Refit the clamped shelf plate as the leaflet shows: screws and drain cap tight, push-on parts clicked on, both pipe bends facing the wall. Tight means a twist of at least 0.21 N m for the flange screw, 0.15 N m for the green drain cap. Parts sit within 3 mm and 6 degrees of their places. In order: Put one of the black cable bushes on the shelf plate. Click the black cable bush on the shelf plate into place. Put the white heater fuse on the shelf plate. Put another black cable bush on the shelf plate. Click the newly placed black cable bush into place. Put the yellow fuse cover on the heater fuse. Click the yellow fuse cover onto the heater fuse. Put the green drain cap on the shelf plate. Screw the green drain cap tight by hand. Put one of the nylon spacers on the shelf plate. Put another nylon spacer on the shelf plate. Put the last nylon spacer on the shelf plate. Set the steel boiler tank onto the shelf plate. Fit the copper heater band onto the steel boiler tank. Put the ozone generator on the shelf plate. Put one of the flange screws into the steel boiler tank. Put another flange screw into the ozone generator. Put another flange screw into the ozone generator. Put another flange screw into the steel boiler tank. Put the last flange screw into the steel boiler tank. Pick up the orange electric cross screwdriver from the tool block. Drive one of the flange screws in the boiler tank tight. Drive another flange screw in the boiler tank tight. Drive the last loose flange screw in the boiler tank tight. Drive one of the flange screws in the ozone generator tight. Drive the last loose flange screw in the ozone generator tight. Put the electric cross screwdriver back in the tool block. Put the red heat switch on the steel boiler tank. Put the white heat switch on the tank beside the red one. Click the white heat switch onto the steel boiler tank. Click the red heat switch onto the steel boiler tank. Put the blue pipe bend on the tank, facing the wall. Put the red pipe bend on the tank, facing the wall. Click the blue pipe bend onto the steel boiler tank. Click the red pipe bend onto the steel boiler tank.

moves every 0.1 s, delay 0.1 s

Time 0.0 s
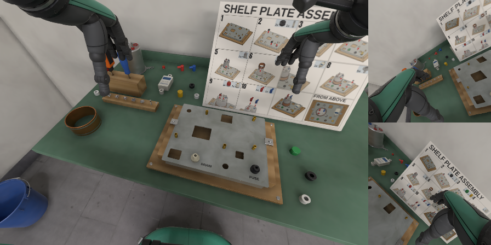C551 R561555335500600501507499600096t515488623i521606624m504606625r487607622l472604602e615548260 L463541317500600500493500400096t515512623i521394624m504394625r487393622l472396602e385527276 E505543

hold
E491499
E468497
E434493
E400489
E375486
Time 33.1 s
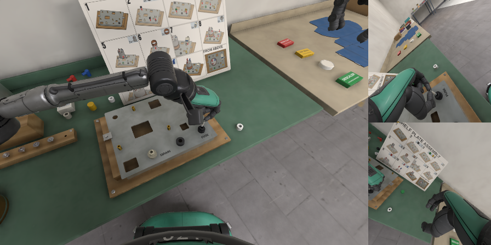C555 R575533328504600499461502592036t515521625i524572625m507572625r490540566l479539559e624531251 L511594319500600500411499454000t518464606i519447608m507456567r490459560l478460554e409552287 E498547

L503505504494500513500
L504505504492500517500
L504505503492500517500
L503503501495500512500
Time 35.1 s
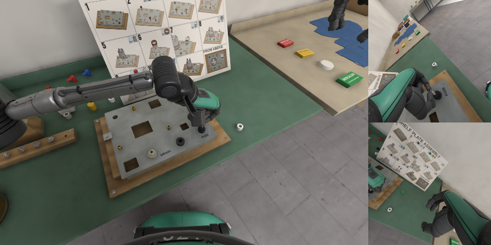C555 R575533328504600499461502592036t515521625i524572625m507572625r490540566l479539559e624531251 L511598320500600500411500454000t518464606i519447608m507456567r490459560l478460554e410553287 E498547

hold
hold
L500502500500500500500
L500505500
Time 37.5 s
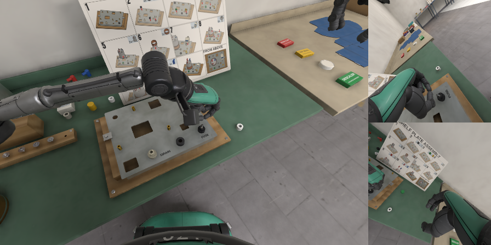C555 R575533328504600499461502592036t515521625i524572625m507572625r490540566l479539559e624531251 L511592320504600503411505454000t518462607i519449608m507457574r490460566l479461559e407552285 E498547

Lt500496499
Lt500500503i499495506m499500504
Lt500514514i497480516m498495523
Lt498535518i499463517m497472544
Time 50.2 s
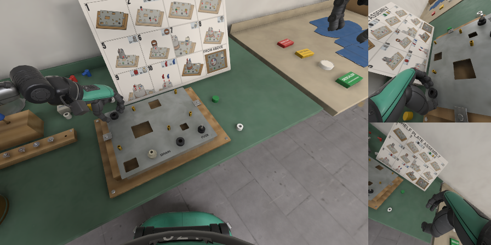C555 R575533328504600499461502592036t515521625i524572625m507572625r490540566l479539559e624531251 L437601330500600500447500415035t515478624i524429625m507428625r490459561l478460556e373539245 E498547

L500499500l501501503
L500494499r500500502
L500489499l500500501
L497488495r500500501
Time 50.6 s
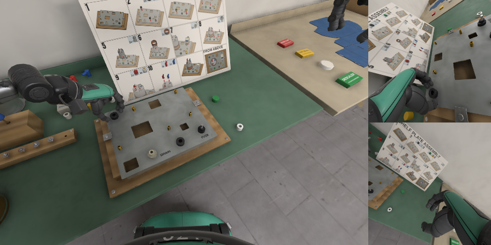C555 R575533328504600499461502592036t515521625i524572625m507572625r490540566l479539559e624531251 L437600330500600500447500415035t515478624i524429625m507428625r490460565l479461559e373539245 E498547

L494491491
L492496488
L492501488501501500500
L495505492
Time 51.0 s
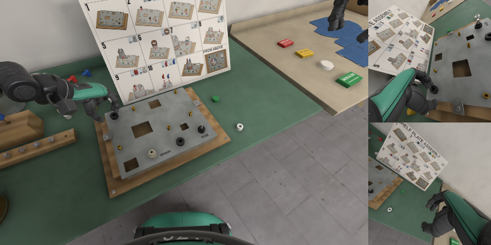C555 R575533328504600499461502592036t515521625i524572625m507572625r490540566l479539559e624531251 L435597326500600500447500416035t515478624i524429625m507428625r490460566l479461559e372536241 E498547

L498507497
L500508499
L500508500
L500511499
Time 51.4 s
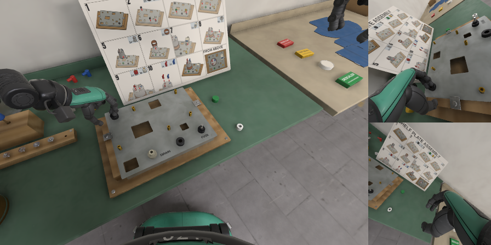C555 R575533328504600499461502592036t515521625i524572625m507572625r490540566l479539559e624531251 L434599325500600502446501416034t515478624i523430625m507429625r490460566l479461559e371536239 E498547

L499513499i500498501
L499513499
Li501496502m500497502
L498512498i501495502
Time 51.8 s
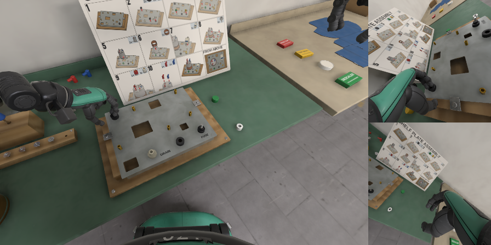C555 R575533328504600500461502592036t515521625i524572625m507572625r490540566l479539559e624531251 L434599326501600503446503416032t515478624i523431624m506430624r490460566l479461559e371536239 E498547

Li501494502
L498510499t500502500i501492502m500494502
L498498501i501491502
L496487506t500501500i501491502m500494502
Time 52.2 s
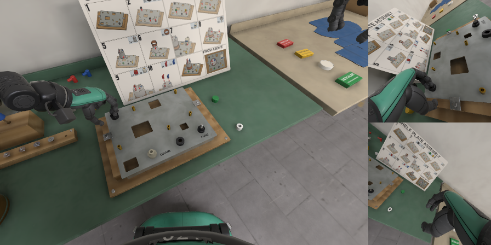C555 R575533328504600500461502592036t515521625i524572625m507572625r490540566l479539559e624531251 L434599326501600503446503416034t515479624i523430625m506429625r490460566l479461559e371536239 E498547

L486487517498500501500
L475495524498500501500i500502499m500501499
L468503528i500504499m500502499
L466505530499499501500m500502499
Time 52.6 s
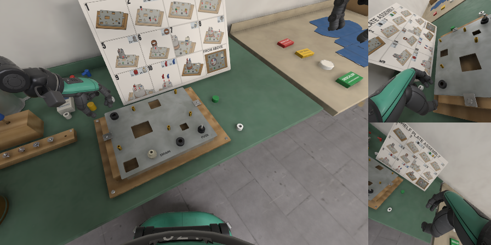C555 R575533328504600499461502592036t515521625i524572625m507572625r490540566l479539559e624531251 L427596332499600500446499416040t515480624i524424626m506425626r490460566l479461559e372536241 E498547

L465506531499499501500
L466506530499500501500
L470507525499500501500e505502515
L477508520
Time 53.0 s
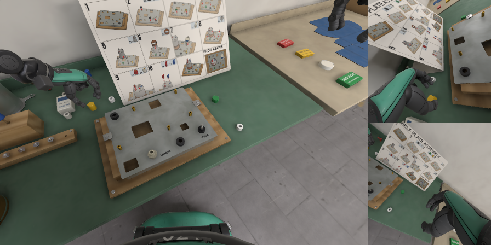C555 R575533328504600499461502592036t515521625i524572625m507572625r490540566l479539559e624531251 L412598345499600498446497416038t515480624i524426626m506426625r490460566l479461559e374539247 E498547

L486509512
L494511504
L499507500
L500503500500500500500
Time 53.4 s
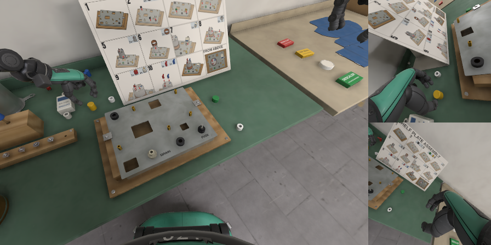C555 R575533328504600499461502592036t515521625i524572625m507572625r490540566l479539559e624531251 L407602349499600497446497416038t515480624i524426626m506426625r490460566l479461559e375540251 E498547

L500500500
hold
hold
L500508499502500499500
L500516499503500499500
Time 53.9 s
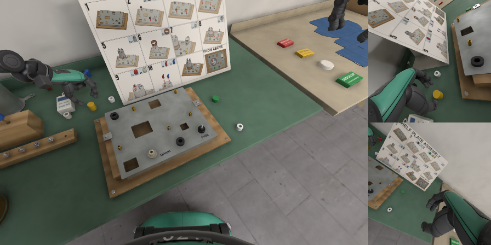C555 R575533328504600499461502592036t515521625i524572625m507572625r490540566l479539559e624531251 L407603349499600497446497416038t515480624i524426626m506426625r490460566l479461559e375540251 E498547

L500517499502500499500
L500513500
L500507500
hold
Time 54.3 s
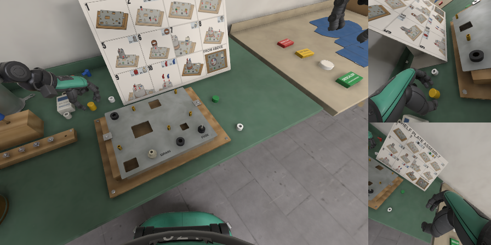C555 R575533328504600499461502592036t515521625i524572625m507572625r490540566l479539559e624531251 L407609349500600500446500416038t515480624i524426626m506426625r490460566l479461559e375542251 E498547

L500500499
Lt500498500i499504500m500503500
Lt500495500i499506500m500505500
Li500506500m500505500
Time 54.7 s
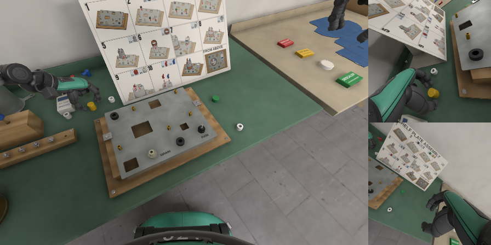C555 R575533328504600499461502592036t515521625i524572625m507572625r490540566l479539559e624531251 L407609349500600500446500416037t515479624i524427626m506427625r490460566l479461559e375542251 E498547

Lt500496500i500506500m500505500
Lt500496500i500506500m500505500
Lt500496500i500506500m500505500
Lt500495500i500506500m500505500
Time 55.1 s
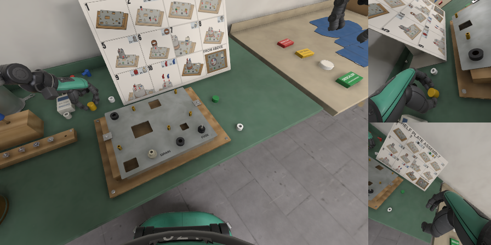C555 R575533328504600499461502592036t515521625i524572625m507572625r490540566l479539559e624531251 L407609349500600500446500416024t515474624i524435626m506434625r490460566l479461559e375542251 E498547

Lt500495500i500507500m500505500
Lt500501500i500501499m500505500
Lm500506500
Lt501492498i499506498m500502499
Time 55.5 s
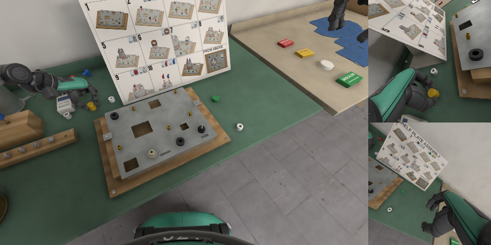C555 R575533328504600499461502592036t515521625i524572625m507572625r490540566l479539559e624531251 L407609349500600500446500416018t515473625i524439626m506439626r490460566l479461559e375542251 E498547

Lt501485497i499508499m500502498r500500497l500499498
Lt501488497i499506499m500500498l501500497
Lt501488497i499507498m500503498r500500497l501499497
Lr500500497l501499497
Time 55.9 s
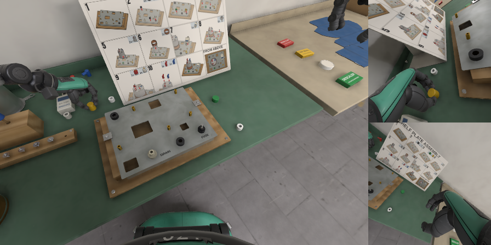C555 R575533328504600499461502592036t515521625i524572625m507572625r490540566l479539559e624531251 L407609349500600500446500416016t514471625i524440626m507439625r490460564l479461558e375542251 E498547

Lr500500497
Li498508498r500500497l500500498
L501498500r500500497l500500498
L501489500
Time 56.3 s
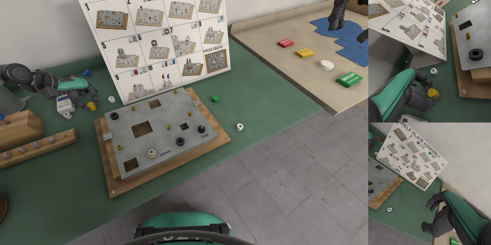C555 R575533328504600499461502592036t515521625i524572625m507572625r490540566l479539559e624531251 L407609349500600500446500416016t514471624i525440626m507439625r490460560l479460554e375542251 E498547

L504478499i498508497r500499497l500499498
L516470495
L530467490
L539467488t503489497i498509497r499499499l500499499
